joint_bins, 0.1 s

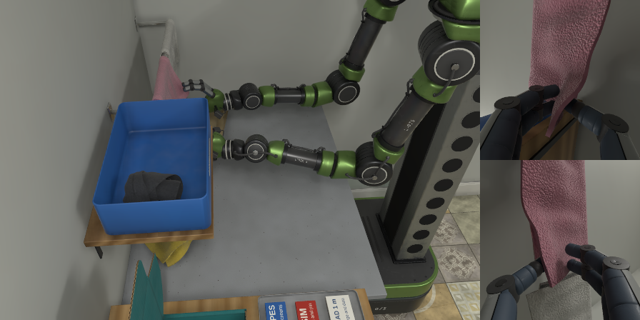R joints -10 9 91 3 -14 -11, 734 -88 261, 78 25 57, -59 0 81, 15, tips 0 -17 145, 12 15 147, -12 16 147. L joints -12 9 90 -26 -15 22, 736 103 263, 80 -12 58, 59 0 -81, 0, tips 0 7 141, 12 -9 145, -12 -9 145. Torso joints 532. Base. Camera 574 1041 1001, -1 -73 -68, -100 4 -3

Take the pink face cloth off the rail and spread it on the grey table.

128 128 127 128 129 128 12 128 130 128 128 126 128 128 126 128 128 128 128 128 128 128 0 128 128 128 128 128 128 128 128 128 128 128 128 128
